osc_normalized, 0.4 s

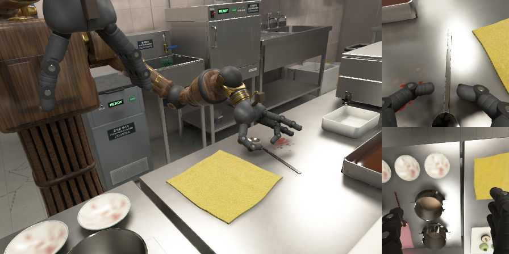R 688 16 282, 0 0 -100, 0 100 0, 126, tips 0 -75 145, 23 74 147, 0 74 147, -23 74 147. L 692 434 15, 72 -8 -69, -22 -97 -12, 30, tips 0 25 129, 23 -102 129, 0 -23 130, -23 -102 129. Camera 1097 -95 389, -75 51 -42, 59 80 -8

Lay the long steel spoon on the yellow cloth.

[-0.005, -0.007, 0.000, 0.000, 0.000, -0.002, -1.00, 0.000, 0.000, 0.000, 0.000, 0.000, 0.000, 0.000, 0.000, 0.000, 0.000, 0.000, 0.000, -0.001, -0.010, -0.061, -0.003, -0.004, -0.007, 0.53, 0.000, 0.000, 0.000, 0.000, 0.000, 0.000, 0.000, 0.000, 0.000, 0.000, 0.000, 0.000]
